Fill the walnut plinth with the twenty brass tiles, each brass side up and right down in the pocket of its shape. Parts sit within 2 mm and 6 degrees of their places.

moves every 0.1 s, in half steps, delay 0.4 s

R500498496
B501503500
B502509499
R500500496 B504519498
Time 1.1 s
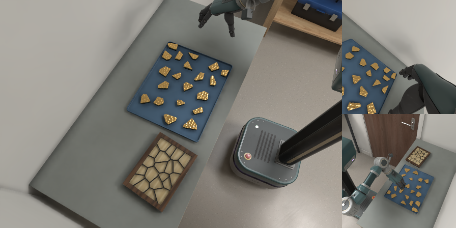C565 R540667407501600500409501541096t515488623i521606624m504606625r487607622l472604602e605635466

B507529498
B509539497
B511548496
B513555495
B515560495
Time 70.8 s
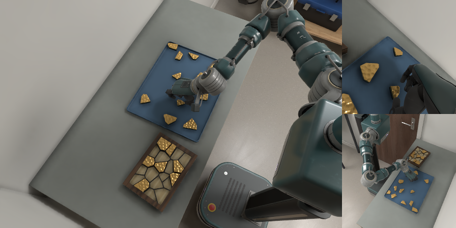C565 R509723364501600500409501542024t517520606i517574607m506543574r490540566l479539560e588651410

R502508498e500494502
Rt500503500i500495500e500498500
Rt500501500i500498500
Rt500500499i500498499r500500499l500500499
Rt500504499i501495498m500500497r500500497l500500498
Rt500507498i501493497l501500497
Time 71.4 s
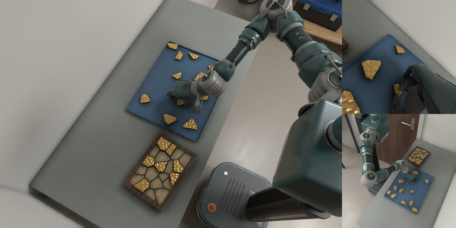C565 R509726364501600500410501543018t517524606i517570608m506543574r490540566l479539560e588652410

Rt501507498m500500497r500500497
Rt501508497i501491497m500500497r500500497l501501497
R500496498t501507498i501492498m500500497r500500497
R500492498m500500497r500500497l500500498
R500486496m500500497r500500497l500500498
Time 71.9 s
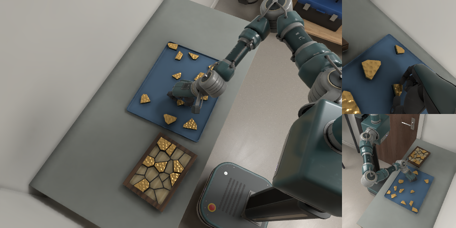C565 R509726364501600500410501543017t516524606i517569607m506543571r490540564l479539557e588652410

R500480494m500500497l500500498
R499472486
R495466472500498500500m500501498r500501498l500501498
R488464449500494500500
R483466427500490500500e444490488
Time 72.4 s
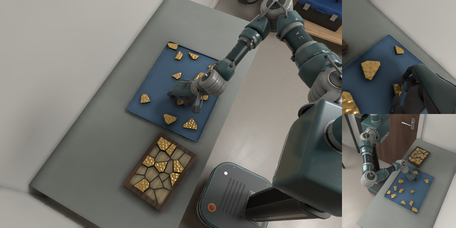C565 R509724364501600500410501543017t517524607i517568608m507543566r490540559l479540554e588651410

R478472401500486500500m500501499r499501499l500501499e421498477
R475480381500484500500e400504462
R472490369500484500500e388512449
R472496365500484500500r500502499e385514435
R472500363500482500500e391518427
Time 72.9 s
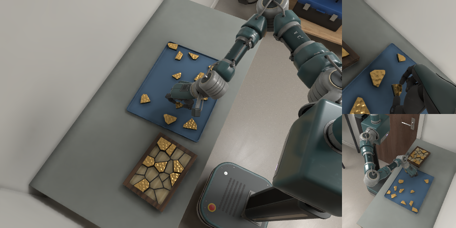C565 R507716353501600499408501538018t517524607i517568608m507544564r490541557l479541551e577649407

R472500363500482500500e397518417
R472500367500484500500e408520412
R473502373498484500500e422518413
R479504391498486500500e438514417
R482506411500488500500
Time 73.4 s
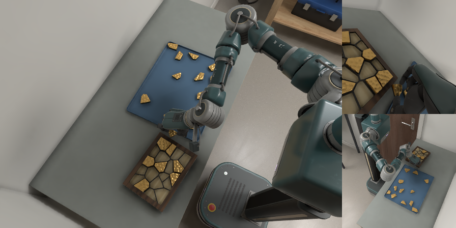C565 R499715320501600500403501524018t517524607i517568608m506545563r490543556l478541551e548653389

R489508439500492502500t500509496i501491496
R492510460500494502500
R497506482
R500502492i502491496
hold
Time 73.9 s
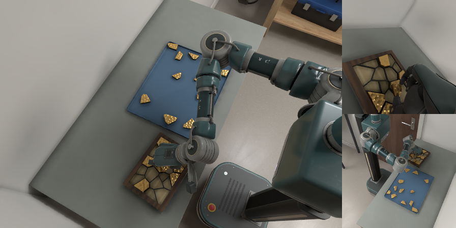C565 R494716293501600500401501512018t517524607i517568608m506545563r490543556l478541551e533657370

hold
hold
R500504500500502500500
R502512500
R502516500
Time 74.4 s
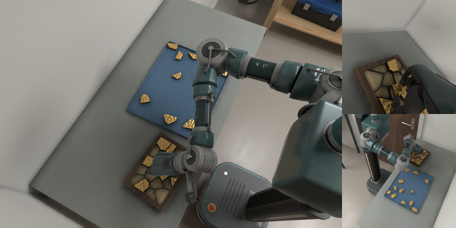C565 R493717289501600500401501510018t517524607i517568608m506545563r490543556l478541551e532658368

R502514500
R500510498
R500506498
hold
R502500498
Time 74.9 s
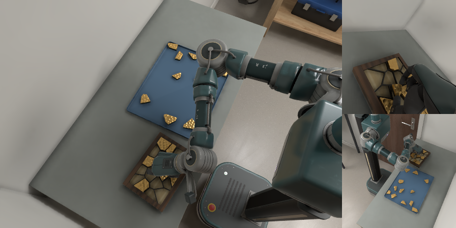C565 R493719290501600500401501511018t517524607i518568608m506545563r490543556l478541551e533659368

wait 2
R500498498t501506498i501493497
R500494498t500502499i500498499
R500488498t500499500i500501500
R502482500t500498500
R508478508500494500500t500497500i500502500e503476514
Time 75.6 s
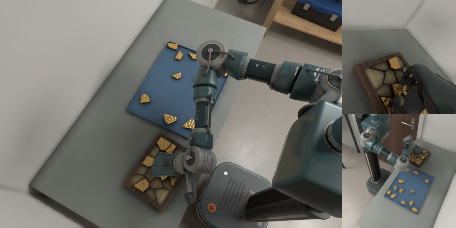C565 R493720290501600500401501511018t517524607i518569608m506545563r490543556l478541551e533660368

R513478521500488500500i499504500m500499504r500499502l501498502e515476533
R522486543500478500500m500498507r500498506l500498505e535478560
R531494563500468500500t500501500i500501500m500498508r500499504l500499504e558476585
R542498588500454500500m500500506r500499503l500501504e589466610
R550500604500444500500m500501504r500498504l501500504e619456623
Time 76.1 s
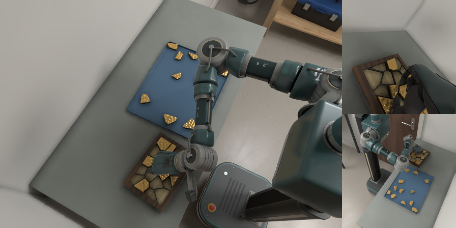C565 R494716292501600500400501507022t517522607i517571608m506545564r490543556l478541551e534656371

R557502617500438498500l501499504e639446616
R559500617500438498500i500499499r500499503e644436596
R553498608500440498500
R548500598500444500500r500501501e608420545
R540498588500452500500r500501501e577414521
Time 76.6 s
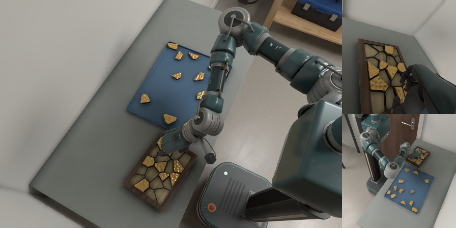C565 R504716314501600500406501467021t517522607i517572608m506544573r490539564l479539558e557647398

R535498576500460500500m500500501e560434511
R529500567500464500500e562482513
R529500561500466500500e571530517
R535500572500460498500e585560520
R544500586502452498500e583556514
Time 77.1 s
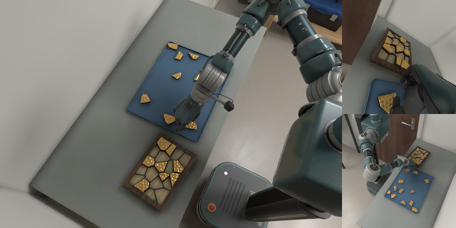C565 R516715339500600499429500429020t517523607i517571607m506544574r490540566l479539559e583628408

R550500598500444500500e570540507
R553498606500438500500e548520500
R555500614500434500500e532512501
R557500619500434498500e518504499
R557502619502434498500e504502500
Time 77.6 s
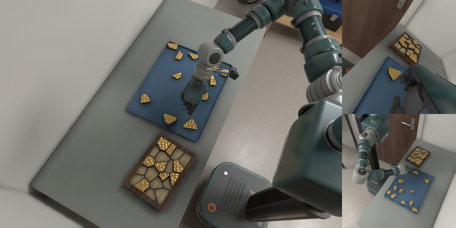C565 R525715360500600500459500409020t517523607i517571607m506544575r490540566l479539559e602638412

R555506618502436498500e494500502
R551512608502440498500e488500499
R544518590502450498500
R533524569502460498500
R524530547504472498500
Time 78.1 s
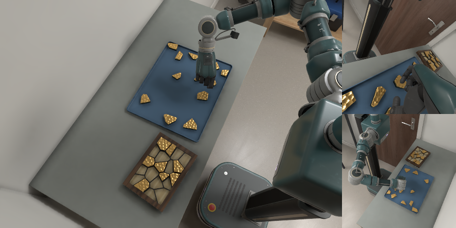C565 R539716390499600499514499401020t517523607i517571607m506544575r490540566l479539559e607640412

R513528527504482498500
R508516510
R502504502
hold
hold
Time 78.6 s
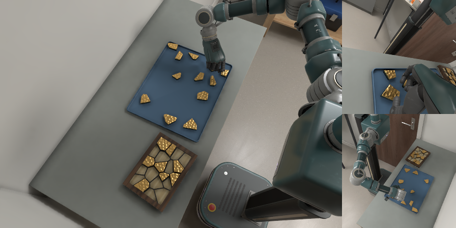C565 R547722407500600499543499410020t517523607i517571607m506544575r490540566l479539559e604641412

R500512498500498500500
R498522498t500503500i500498500
R498520496t500505500i500495501
R500508496
Ri500495500
Rt500499499i500498499
